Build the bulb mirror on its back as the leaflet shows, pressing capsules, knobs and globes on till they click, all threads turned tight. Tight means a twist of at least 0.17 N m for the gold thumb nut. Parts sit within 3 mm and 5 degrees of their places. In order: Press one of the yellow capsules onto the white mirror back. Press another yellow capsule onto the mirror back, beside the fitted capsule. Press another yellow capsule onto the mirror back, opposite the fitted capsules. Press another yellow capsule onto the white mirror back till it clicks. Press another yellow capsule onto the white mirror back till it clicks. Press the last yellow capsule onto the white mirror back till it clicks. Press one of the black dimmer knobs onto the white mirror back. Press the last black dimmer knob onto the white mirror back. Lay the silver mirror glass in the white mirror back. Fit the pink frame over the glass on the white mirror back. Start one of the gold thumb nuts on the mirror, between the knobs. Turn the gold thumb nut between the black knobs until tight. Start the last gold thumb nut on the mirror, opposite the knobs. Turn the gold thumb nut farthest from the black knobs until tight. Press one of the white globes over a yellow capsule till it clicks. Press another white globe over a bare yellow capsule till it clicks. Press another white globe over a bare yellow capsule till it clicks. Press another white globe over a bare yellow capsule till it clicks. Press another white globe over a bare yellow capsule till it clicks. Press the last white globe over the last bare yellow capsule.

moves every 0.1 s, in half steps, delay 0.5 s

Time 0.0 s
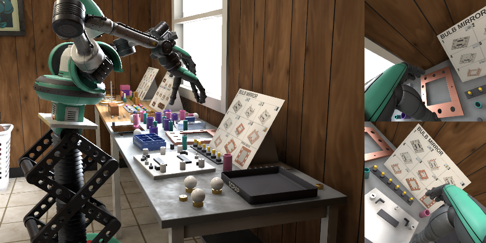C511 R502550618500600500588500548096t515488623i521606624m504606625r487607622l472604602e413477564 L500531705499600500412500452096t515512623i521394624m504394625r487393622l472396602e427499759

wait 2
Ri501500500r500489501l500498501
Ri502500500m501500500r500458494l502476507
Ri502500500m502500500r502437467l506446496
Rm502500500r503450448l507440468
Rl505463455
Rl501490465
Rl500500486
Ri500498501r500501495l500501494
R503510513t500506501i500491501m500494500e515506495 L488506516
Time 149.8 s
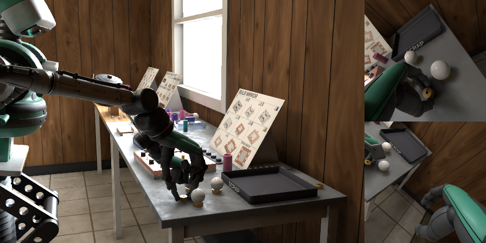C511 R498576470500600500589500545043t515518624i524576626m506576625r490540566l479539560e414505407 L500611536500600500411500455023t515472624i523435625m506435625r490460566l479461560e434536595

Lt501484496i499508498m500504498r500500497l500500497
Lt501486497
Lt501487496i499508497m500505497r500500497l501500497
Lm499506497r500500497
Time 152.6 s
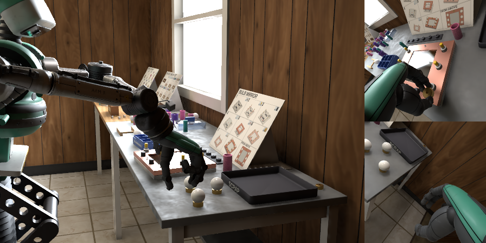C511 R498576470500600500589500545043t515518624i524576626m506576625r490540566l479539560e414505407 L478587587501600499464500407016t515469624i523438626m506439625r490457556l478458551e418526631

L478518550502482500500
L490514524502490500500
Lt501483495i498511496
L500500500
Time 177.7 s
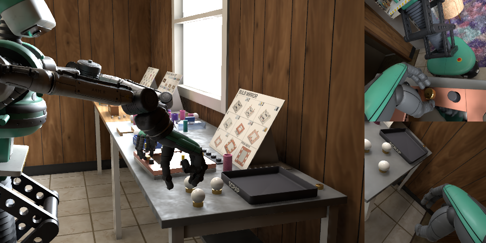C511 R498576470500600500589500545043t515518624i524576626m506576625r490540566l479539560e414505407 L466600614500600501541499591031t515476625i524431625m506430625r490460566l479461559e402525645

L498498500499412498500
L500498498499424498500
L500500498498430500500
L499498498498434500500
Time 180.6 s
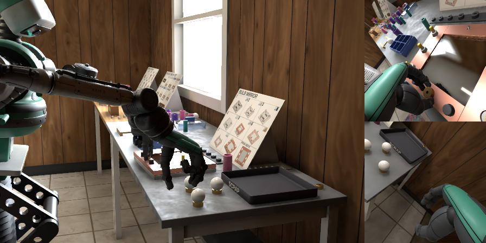C511 R498576470500600500589500545043t515518624i524576626m506576625r490540566l479539560e414505407 L465601615500600500487500401020t515471625i524437626m506437626r490460566l479461559e402529645

L500498502500592500500r500500497l501499498e432474537
L500498502500604498500t502484495i498508497m500507497r500500497l501500498
L500500500500606498500t502482494i498509497m500508497r500500497l500500498
L500500500500606500500t502480493i498510496m500509496r500500497l500500498
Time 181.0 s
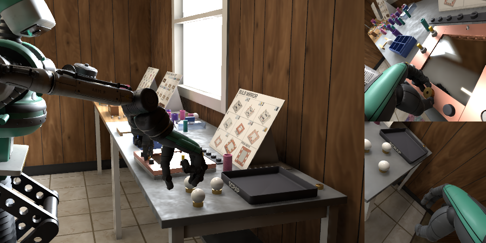C511 R498576470500600500589500545043t515518624i524576626m506576625r490540566l479539560e414505407 L465601614500600500481500402017t515470624i524438626m506438625r490460564l478461558e400528646

L500498500498604500500l500500498e428480518
L500498500499592498500r500499497l500499498
L500498500499582498500l500499498e470480505
L500498498498574500500
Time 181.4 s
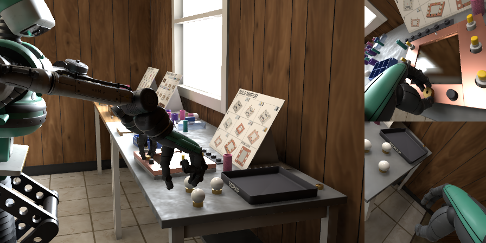C511 R498576470500600500589500545043t515518624i524576626m506576625r490540566l479539560e414505407 L465601615499600500424500435017t515469624i524438625m506438625r490460561l479460555e384524653

L500498498498566500500r499499499l500499499
L500498498500562498500
L500498500500562498500
L500498500500566500500r500498499
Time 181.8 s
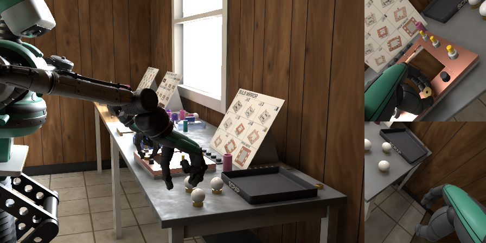C511 R498576470500600500589500545043t515518624i524576626m506576625r490540566l479539560e414505407 L465601615499600501400499501016t515469624i524438625m506438625r490459557l479459552e373520656

L500498498500570500500
L500498498498576500500
L500496498498588500500
L500496498500600500500
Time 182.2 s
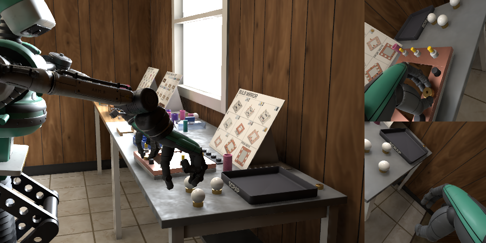C511 R498576470500600500589500545043t515518624i524576626m506576625r490540566l479539560e414505407 L465601615499600501412499548016t515469624i524438625m506438625r490458556l478458551e374518655

L500498498500606498500
L499498498500606500500e589510461
L499498498500606500500
L499498498502608500500
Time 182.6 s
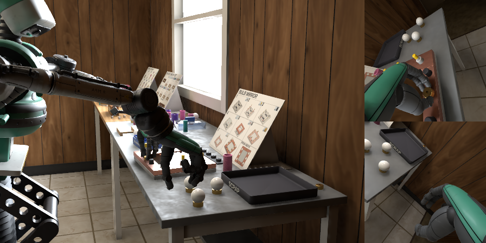C511 R498576470500600500589500545043t515518624i524576626m506576625r490540566l479539560e414505407 L465601615499600500457499590016t515469624i524438625m506438625r490457556l478458551e382522654

L499498498502608500500e576498448
L497498497502608500500
L497498497504608501500
L496498499504606501500e542486461
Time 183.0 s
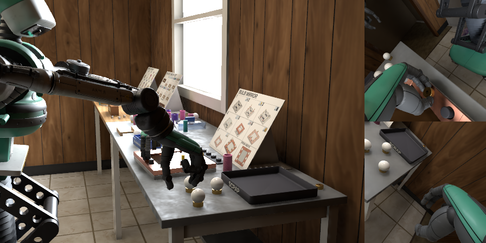C511 R498576470500600500589500545043t515518624i524576626m506576625r490540566l479539560e414505407 L465601615500600500523500597016t515469624i524438625m506438625r490457556l478458551e400525646

L498498500504606501500
L498498500502600500500
L498498500502564500500
hold
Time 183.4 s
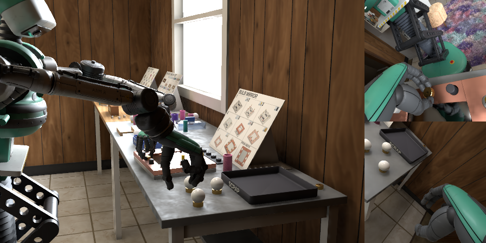C511 R499576470500600500589500545043t515518624i524576626m506576625r490540566l479539560e414505407 L465601614500600499586500551016t516470624i524438625m506439625r490457556l478458551e414525636

hold
L498498501502502499500
hold
Lt499479493i499510497
